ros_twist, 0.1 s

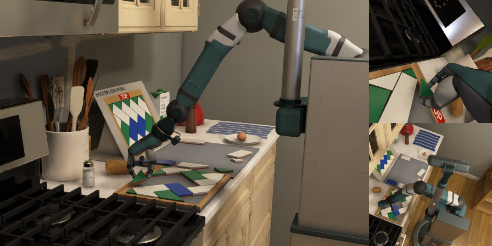R -77 618 59, 13 5 -99, -38 93 0, 15, tips 15 25 125, 16 67 125, 7 44 66. Base. Camera -1463 -21 540, 92 33 -20, 34 -94 3

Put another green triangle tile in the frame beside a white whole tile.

twist: {linear: {x: 0.004, y: 0.000, z: -0.048}, angular: {x: 0.00, y: 0.00, z: 0.00}}
gripper: {position: 0.001}
thumb: {thumb_x: 0.000, thumb_y: 0.000, thumb_z: 0.000}
index: {index_x: 0.000, index_y: 0.000, index_z: 0.000}
middle: {middle_x: 0.000, middle_y: 0.000, middle_z: 0.000}
cmd_vel: {linear: {x: 0.000, y: 0.000}, angular: {z: 0.00}}
